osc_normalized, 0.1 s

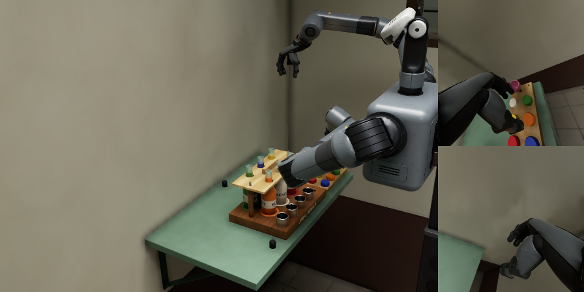R 629 -345 404, 0 0 -100, 97 -23 0, 50, tips 16 13 124, 27 80 125, 6 80 124, -13 40 66. L 378 -265 122, 6 4 -100, -44 90 1, 60, tips 17 -9 124, 27 -85 125, 6 -85 125, -13 -40 66. Base. Camera -300 1356 960, 56 -72 -41, -81 -59 -5

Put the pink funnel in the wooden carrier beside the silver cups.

[0.000, 0.000, 0.000, 0.000, 0.000, 0.000, -0.05, 0.000, 0.000, 0.000, 0.000, 0.000, 0.000, 0.000, 0.000, 0.000, 0.000, 0.000, 0.000, 0.042, -0.119, -0.017, -0.011, 0.029, -0.013, -0.24, 0.000, 0.000, 0.000, 0.000, 0.000, 0.000, 0.000, 0.000, 0.000, 0.000, 0.000, 0.000, 0.000, 0.000, 0.000]
